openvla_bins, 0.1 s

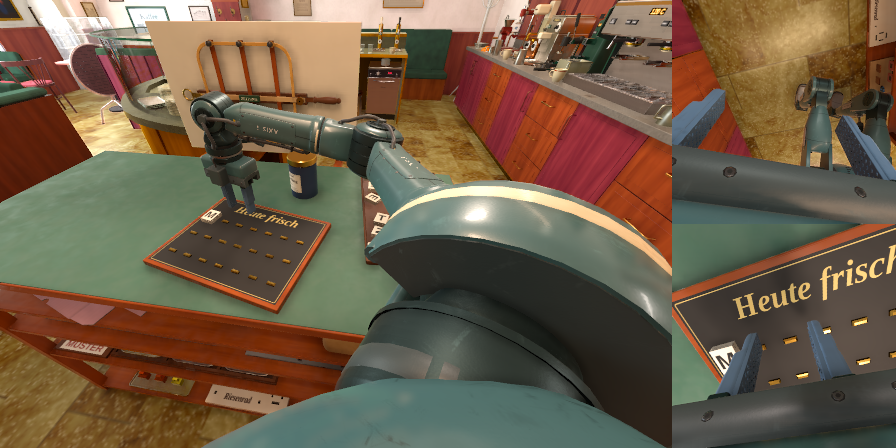R -224 -46 599, 0 76 65, 90 28 -33, 47. L -430 305 -19, 0 77 64, 57 -53 63, 110. Base. Head -55 40. Camera 412, 0 -77 -64

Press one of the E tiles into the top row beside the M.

149 127 129 128 132 130 108 128 128 128 128 128 128 255 128 128 128 128 128
